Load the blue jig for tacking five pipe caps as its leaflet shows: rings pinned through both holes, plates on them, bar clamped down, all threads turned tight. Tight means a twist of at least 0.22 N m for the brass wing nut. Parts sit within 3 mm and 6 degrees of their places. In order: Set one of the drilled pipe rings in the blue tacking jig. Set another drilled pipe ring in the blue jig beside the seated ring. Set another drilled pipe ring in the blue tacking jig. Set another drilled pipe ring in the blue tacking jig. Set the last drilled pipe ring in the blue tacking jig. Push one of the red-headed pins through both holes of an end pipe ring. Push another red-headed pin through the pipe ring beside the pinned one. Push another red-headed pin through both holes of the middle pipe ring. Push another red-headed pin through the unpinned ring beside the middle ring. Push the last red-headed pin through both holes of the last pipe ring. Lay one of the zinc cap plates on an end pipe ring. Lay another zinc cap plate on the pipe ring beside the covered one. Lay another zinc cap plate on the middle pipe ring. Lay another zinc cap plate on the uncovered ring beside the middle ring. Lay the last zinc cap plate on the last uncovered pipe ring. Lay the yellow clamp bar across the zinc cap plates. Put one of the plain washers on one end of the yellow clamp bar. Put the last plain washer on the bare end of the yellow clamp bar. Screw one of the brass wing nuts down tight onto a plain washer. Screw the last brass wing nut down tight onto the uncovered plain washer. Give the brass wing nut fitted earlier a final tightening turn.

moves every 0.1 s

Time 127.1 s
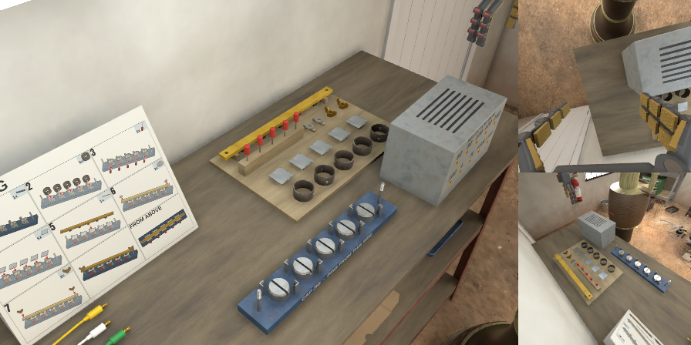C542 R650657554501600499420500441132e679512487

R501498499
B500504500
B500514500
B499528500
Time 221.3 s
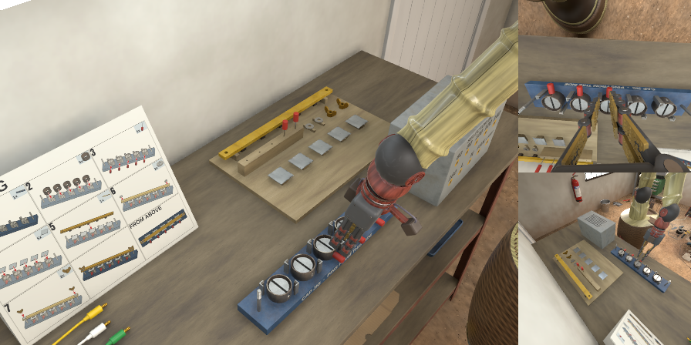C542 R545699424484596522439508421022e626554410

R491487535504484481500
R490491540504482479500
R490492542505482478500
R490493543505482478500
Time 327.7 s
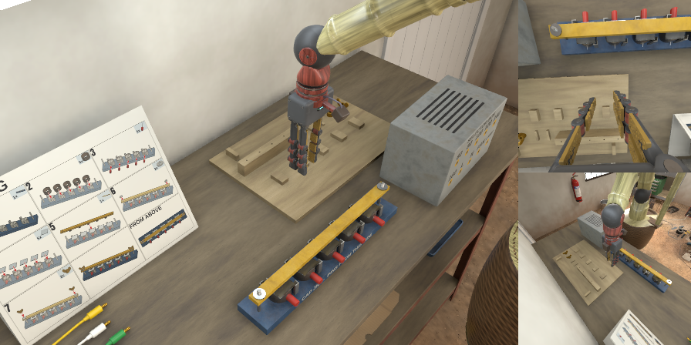C542 R528691473500600499430499429036e611566438

R518498553
R519498552
R519498552
R519498553
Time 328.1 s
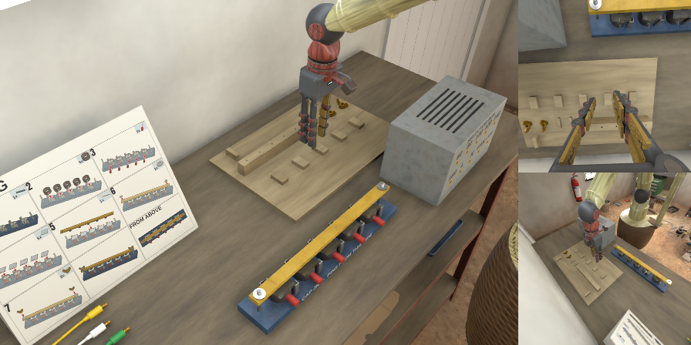C542 R535690496500600499430499429036e612568448

R519499553
R518498553
R518498552
R519499552
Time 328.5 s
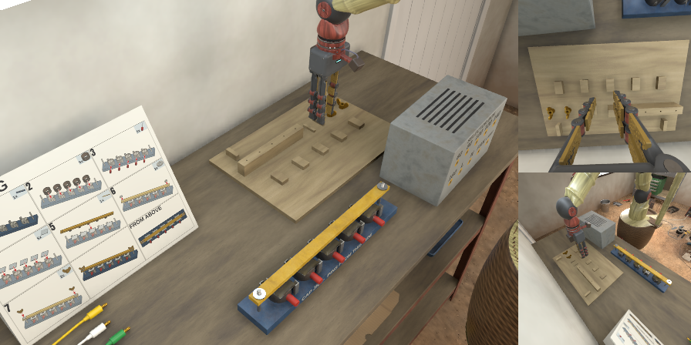C542 R543690519500600499430499429036e613572460

R519499552
R518500552
R517505549
R514519538
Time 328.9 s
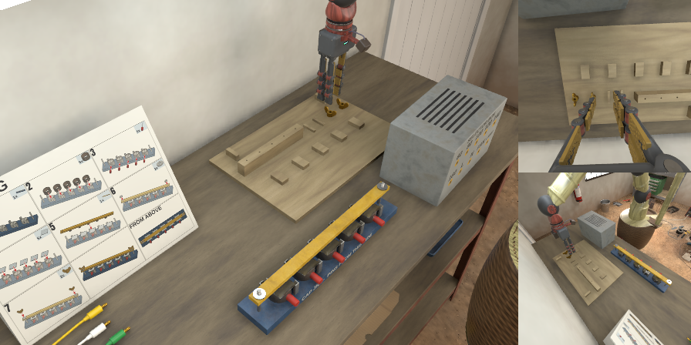C542 R551692544500600499430499429036e614580472

R510531526
R506532512
R502523503
R501510499502500501500
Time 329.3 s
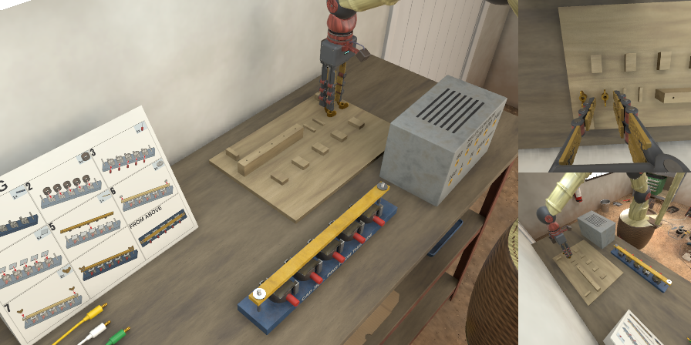C542 R553704552500600499430500429036e612587479

hold
R502498499
hold
hold
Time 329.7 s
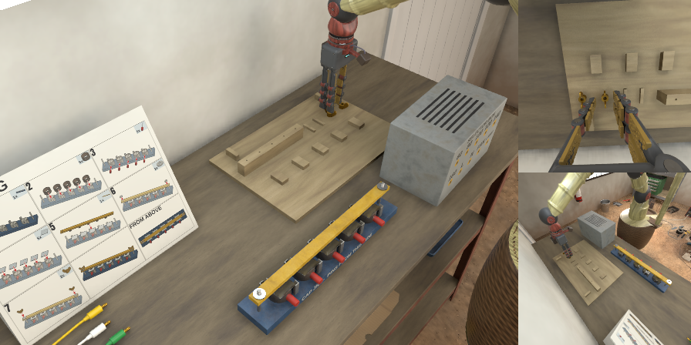C542 R553705552500600500430500429036e613587478

hold
R500505500500500500491
R500512501
R500516500
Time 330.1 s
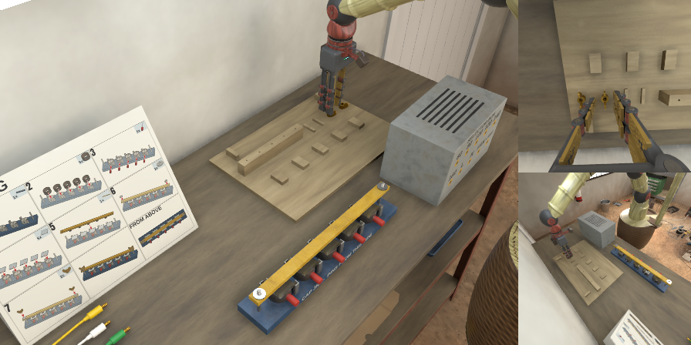C542 R553708552500600500430500429036e612589479

R501514500
R502507499500500500500
R502501499
hold
